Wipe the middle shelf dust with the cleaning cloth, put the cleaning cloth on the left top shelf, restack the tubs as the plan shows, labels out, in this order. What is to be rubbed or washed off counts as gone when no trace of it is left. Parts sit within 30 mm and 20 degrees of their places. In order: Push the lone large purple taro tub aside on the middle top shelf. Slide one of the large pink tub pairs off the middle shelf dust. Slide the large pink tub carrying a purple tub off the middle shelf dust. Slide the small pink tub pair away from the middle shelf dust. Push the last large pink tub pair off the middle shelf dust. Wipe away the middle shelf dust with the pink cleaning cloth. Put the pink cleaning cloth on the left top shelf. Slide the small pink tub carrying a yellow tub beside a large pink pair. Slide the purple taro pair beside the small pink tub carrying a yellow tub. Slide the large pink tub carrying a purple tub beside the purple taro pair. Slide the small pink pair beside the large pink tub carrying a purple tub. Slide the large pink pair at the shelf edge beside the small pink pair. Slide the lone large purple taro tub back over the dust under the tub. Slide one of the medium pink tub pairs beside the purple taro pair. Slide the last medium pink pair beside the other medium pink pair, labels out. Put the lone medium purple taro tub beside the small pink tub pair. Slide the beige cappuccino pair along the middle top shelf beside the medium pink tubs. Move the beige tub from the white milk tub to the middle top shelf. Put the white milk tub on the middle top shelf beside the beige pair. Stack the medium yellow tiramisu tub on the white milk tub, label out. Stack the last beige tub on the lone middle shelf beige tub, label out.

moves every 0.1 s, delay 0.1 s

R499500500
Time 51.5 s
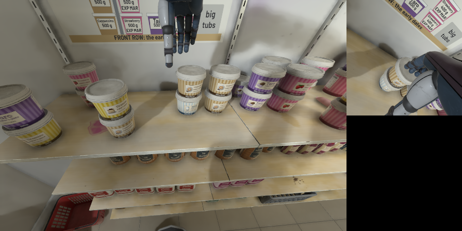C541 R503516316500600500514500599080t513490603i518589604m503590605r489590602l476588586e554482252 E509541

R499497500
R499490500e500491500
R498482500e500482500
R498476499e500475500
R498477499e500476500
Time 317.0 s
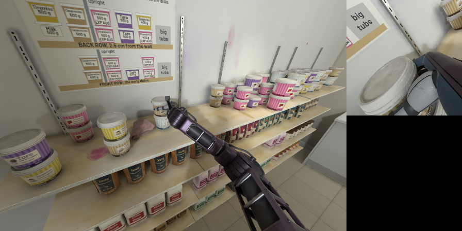C528 R488561391423521560562500579080t513486601i518587605m503579605r490578602l477576591e557582313 E489528

Rt501534502i499483502m500488499r500496501l500502499
R500496499t501533502i499482502m500480498r500491501l500499501
R502488500t501537502i500478500l500495502
R510481501500501501500i500479500r500492500
R522476501t502539503i500481500m501483498
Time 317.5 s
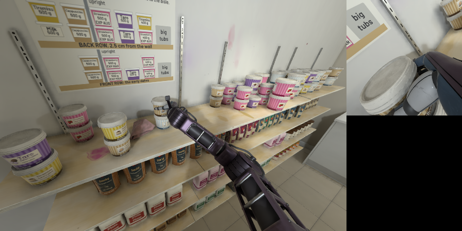C528 R488560391423522560562500579077t512491603i517581606m503579605r489578602l477578591e558582313 E489528

R537479501501502500500e526488496
R550486503501503500500e533491492
R555496506500503500500e536496488
R556504507500503500500e535501485
R554511507500503500500e534503483
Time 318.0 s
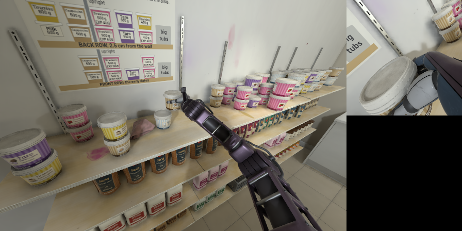C528 R507553394425521563564500577077t512490603i517580606m503579605r489578602l477574592e569577311 E489528

R553514506500503500500e532503482
R552517506500503500500t503539503i501482501e530504481
R553519505500503500500e528504480
R552521505500503500500e525504481
R552521506501504500500e522502482
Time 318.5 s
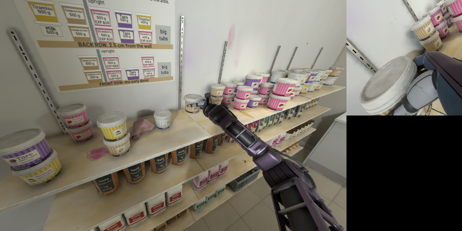C528 R533561399428521566568501573077t512490603i517580606m503579605r489578602l477574592e585579302 E489528

R550520506
R546518505500503500500
R538515503500503500500
R529511502
R517507500t502538503
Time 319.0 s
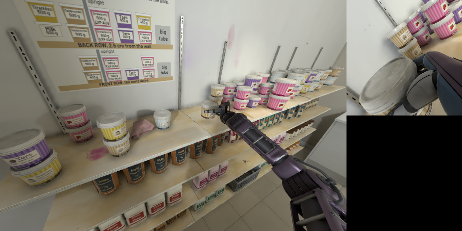C528 R557571403431521570571500570077t512490603i517580606m503579605r489578602l477574592e593580294 E489528

R507501499500501500500
hold
hold
hold
R499498497
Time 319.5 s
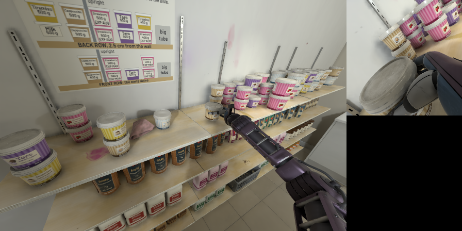C528 R561573403432521571572500569077t512490603i517580606m503579605r489578602l477574592e594580294 E489528

hold
B504499500
B515496500
Rt502537503 B529493500
B541490500
B547489500
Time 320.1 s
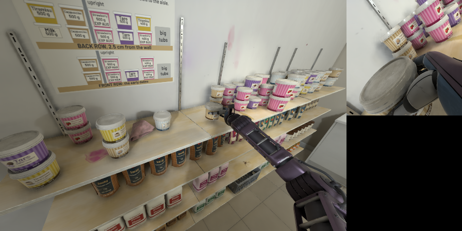C528 R562572404432520571572500569077t512490603i517580606m503579605r489578602l477574592e594580296 E489528

B546489500
B537491500
B523495500
hold
hold
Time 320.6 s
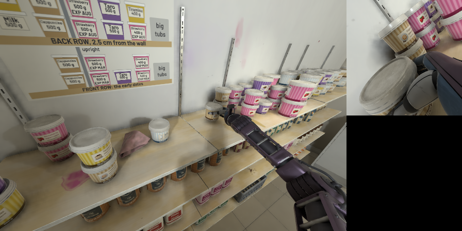C528 R561574402432521571572501569077t512490603i517580606m503579605r489578602l477574592e594580290 E489528

hold
Rt502536503
hold
hold
hold
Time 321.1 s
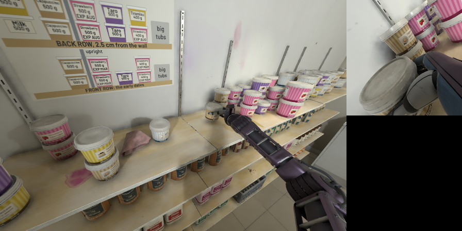C528 R561574404432521571572500569077t512490603i517580606m503579605r489578602l477574592e594580294 E489528

hold
hold
hold
hold
R508498500500501500500t501535503i500481500
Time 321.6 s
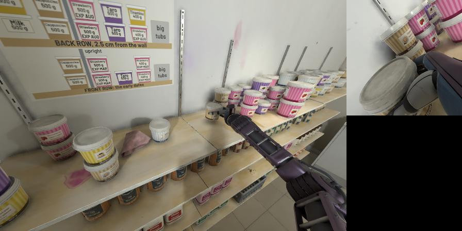C528 R562573403432521571572500569077t512490603i517580606m503579605r489578602l477574592e594580294 E489528

R518498500500502500500
R534497500500504500500
R543497500501504500500
R551498502501505500500
R552500505500506500500
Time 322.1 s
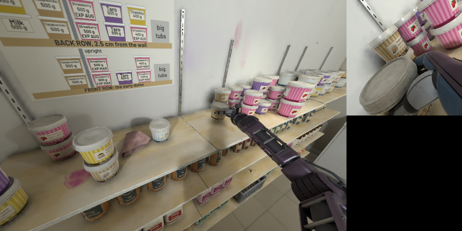C528 R573573405435521573575500566077t512489603i517580605m503579605r489578602l477574592e596578292 E489528

R549502508500506500500
R541504510500505500500
R531505510500504500500t502534504i500482501r501493501e490488513
R520502509500504500500e488491514
R510500505e491493510
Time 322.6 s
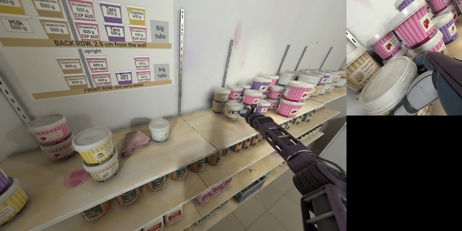C528 R595576410441521578580501560077t511489603i517580605m503579605r489578602l477574592e595572294 E489528

hold
hold
hold
hold
hold
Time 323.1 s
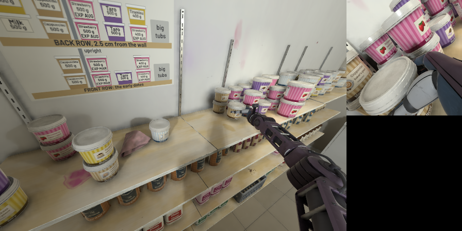C528 R599576412443521579581501558078t511489603i517580606m503579605r489578602l477574592e593570297 E489528

R497503496t503534504r501494500
R498508496
R498510496
R498507496t502525504i500486501m501487499r500496500
R497504496t500508502i500495500m500496500r500499500
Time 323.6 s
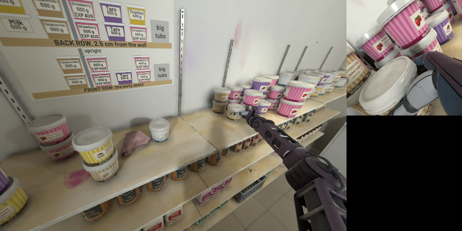C528 R599580412443521579581501558078t512489603i517580606m503579605r489577602l477574592e592572297 E489528

R497501496t500499499i500501500m500501500r500501500l500501500
Rt500497498i499503500m499503500r500503500l500503499
R498500497500500500500t500494497i499505500m500505500r500504500l500505498
Rt501491495i500513496m500515497r500515497l499517491
Rt500495498i501511496
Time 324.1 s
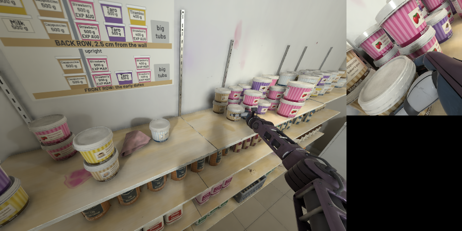C528 R599581412443520579581500558080t512484600i517585605m503583605r489581602l477577591e593573297 E489528

R498499498t500502501m500509498r500511498l500513493
Rt500504502l500507495
Rr500502500l500503498
hold
hold
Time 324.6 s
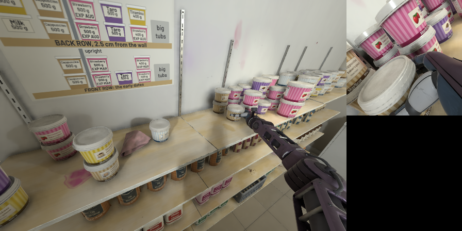C528 R599581412443521579581500558080t513484601i518594602m503595603r489595600l476593582e592573297 E489528

R501498490
R504497482
R505495474500501499500
R504493470499502499500
R501491465499503498500
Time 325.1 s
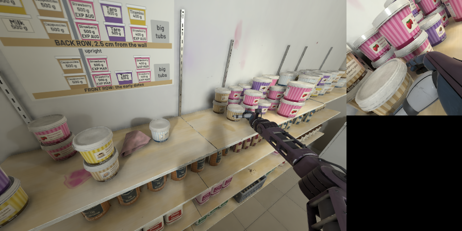C528 R601580406444521580582500558080t513484601i518594602m503595603r489595600l476592583e598573292 E489528

R496490462500503498500
R485491460500502498500e524496462
R473493460500500498500t500497498i500504497m501504497r500504497l500504497
R458497464500497499500t500496498
R448500470500494500500
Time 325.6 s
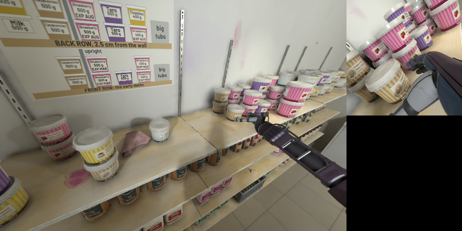C528 R596576388448523582584498554080t513483600i518596600m503596602r489597598l476594581e609574276 E489528

R442501475500493501500
R441502478500492501500
R440501478500492501500
R440501479500492500500
R441500479500492500500e494511508
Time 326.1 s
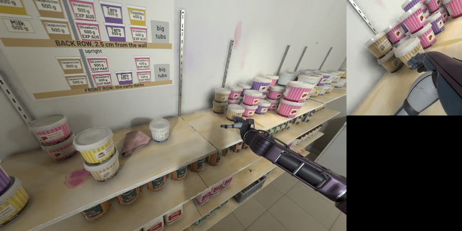C528 R569576376439522576578498563080t513480599i518598599m504599600r489599597l476596580e611575271 E489528

R441500480500492500500e492513511
R441500480500491500500
R441500480500492500500
R441500480500492500500
R441500480500492500500e478522522
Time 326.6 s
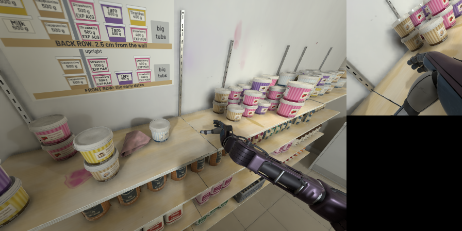C528 R541577366430522568569498572080t513480599i518598599m504599600r489599597l476596580e606583277 E489528

R442500480500492500500e475521523
R442501479500492501500e472521523
R444502480500492501500e469522522
R448504482500493502500e469520519
R459505486500495501500
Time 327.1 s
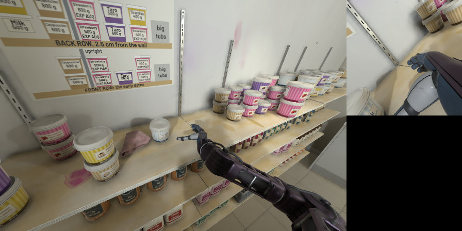C528 R514577356421522558559499581080t513480599i518598599m504599600r489599597l476596580e593594288 E489528

R471504490500496501500
R485503494
R494500497
R499500498
hold
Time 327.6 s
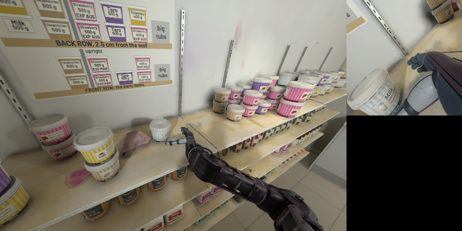C528 R504579352419521555556500583080t513480599i518598599m504599600r489599597l476596580e584599292 E489528

hold
hold
hold
R499500500
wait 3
R492500504
R484501510500499499500
R475503518
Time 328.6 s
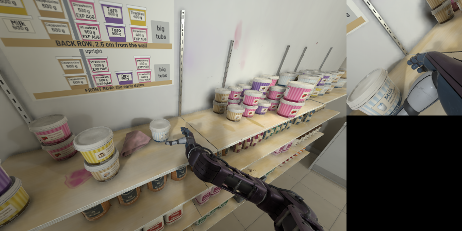C528 R503579353419520555556500583080t513480599i518598599m504599600r489599597l476596580e584599293 E489528

R470504521499499500500
R470503521e471503516
R473502518t500505503i500496503m500495503r500495503l500495503e474501514
R479501514t500506503e480500510
R485500509t500506503i500495503m500495503l500496503e485500507
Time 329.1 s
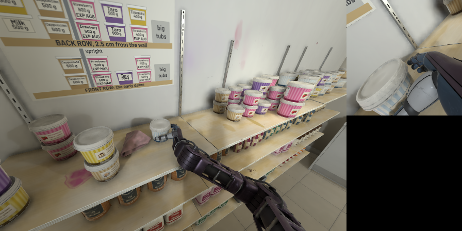C528 R491581362418521553555500584080t513481599i518598599m504598601r489598597l477595580e571601300 E489528

R492499504t500507503i500493504m500495503r500495503l500495504e491499504
Ri500493503m500495502e497500501
Rt500505502m500495502r500495502
Rt501500500i500495502m500495501r500495501l500496502
Ri500501500r500495500l500497502
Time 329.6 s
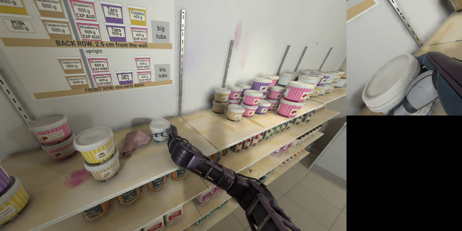C528 R487581365418521553555500584080t512488603i517589604m504590605r489591602l477588586e567601301 E489528

Rm500495500r500494500
R498500498t500501500m500496500r500495500l500501500
Rm500496500r500494500l500497501
Rm500495500r500494500l500496502
Rr500494500l500495502
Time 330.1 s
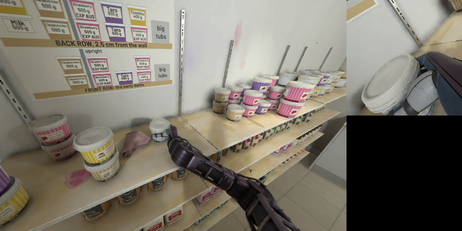C528 R487581365418521553555500584080t513488602i517591603m504583605r489582602l477583588e567602301 E489528

Ri500498501m499500500r500499500l499500500
Rt500514503i500492503m500498500r500501500
Rt500528504i500485504m500494500
Rt501537502i500481504m500490500r500497501
Rt501534502m500489500r500494501l500502499
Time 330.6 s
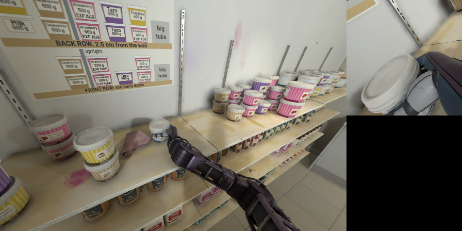C528 R487581365418521553555500584080t512492603i517588605m504582605r489582602l477580590e567602301 E489528

R499495500t502538502i500477503m500483499r500492501l500497501
R501489501
R507483506501501500500i500479502
R517480513501503500500t503541502i500483502m501485499
R529483522500504500500e517485502
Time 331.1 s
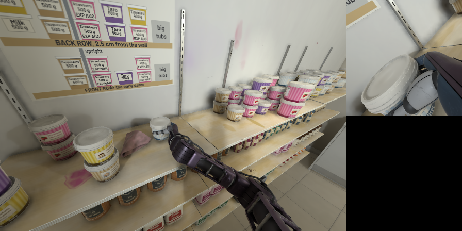C528 R489577366418521554555500583078t512490603i517583606m503581606r489580602l477576591e567600302 E489528

R538488529500505500500e521484500
R543494534500506500500e522486497
R544497536501506500500e519489496
R544498536501506500500e516489497
R544498535501506500500e514489498
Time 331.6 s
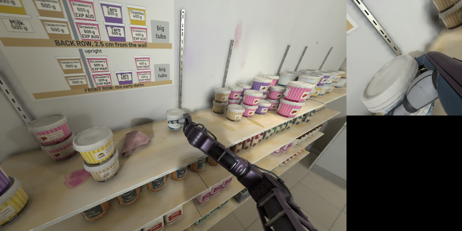C528 R508574383423521561562500578078t513491604i517583605m503581606r489580602l477576591e575593302 E489528

R545498535500506500500e510489499
R545498535500506500500e506488502
R544497535500507500500e503488503
R544498535500507500500e500487506
R544498536501506500500t501540502i500484502e497486508
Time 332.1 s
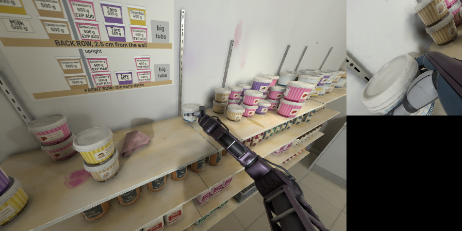C528 R529574402430521568570500572078t513491604i517583605m503581606r489580602l477576591e579588302 E489528

R544499536501506500500e493485510
R542500534500506500500e489484512
R539502532500506500500e485482514
R532503526500505500500e484483513
R524503519500504500500e484485512
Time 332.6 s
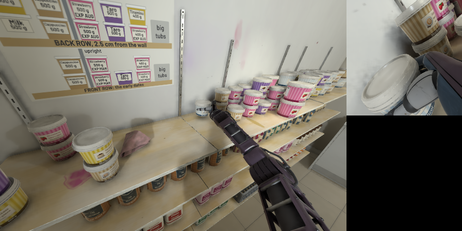C528 R550576420436521574576500565079t512491604i516583605m503581606r489580602l477576591e575581306 E489528

R514501511500503500500e488488508
Ri501484502l499500500
R500497499
hold
hold
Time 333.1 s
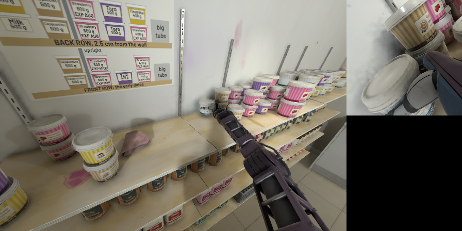C528 R556576425438521576578500563078t512491604i517583605m503581606r489580602l476576591e571576310 E489528

hold
R498498497
R498501496
R498506496
R499509496
R499508497
R499506497t501520504i500492502m500492500r501497500
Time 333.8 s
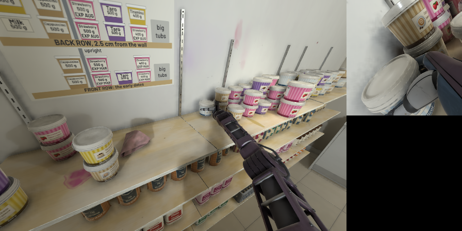C528 R556579425439521576578500563078t512491604i517583605m503581606r489580602l476576591e571577310 E489528

R498503497t501500500i500499500m500499500r500500501
Rt500498499i500502500m500502500r500502500l500502499
Rt500496498i500502500m500504500r500504500l500504499
Rt499493496i500510496m500513497r500513497l499511495
Rt500493496i501509496l500516491
